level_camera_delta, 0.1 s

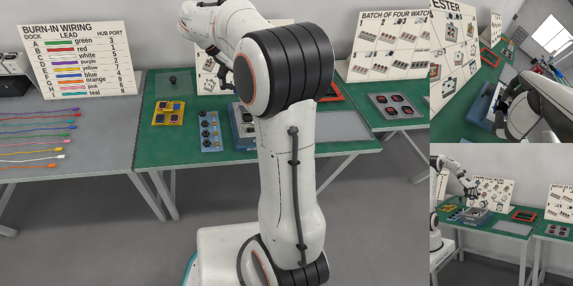R 87 525 628, 3 100 -1, 100 -3 2, 17, tips 24 40 155, 25 93 157, 9 64 89, -15 61 80, -31 59 72. Base. Head -6 54. Camera 673, 0 81 59, 100 0 0

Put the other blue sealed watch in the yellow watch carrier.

R437507516500501501485t501507497i501493497m500500500r500500500l501499500 B500500500 E500500
